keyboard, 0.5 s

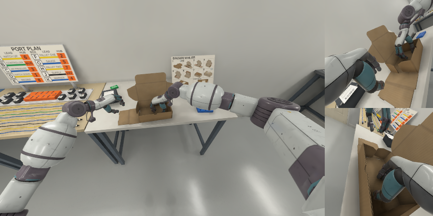R -32 610 573, 0 100 0, -92 0 39, 46, tips 21 24 153, 29 89 154, 6 92 154. L -297 524 531, 28 88 38, -51 47 -72, 37, tips 21 -29 153, 30 -87 155, 6 -86 154. Base. Head -7 45. Camera 1483, 0 71 71, 100 0 0

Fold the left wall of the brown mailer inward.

R> z2 L> a39 f31 s4 i7 e6 l5
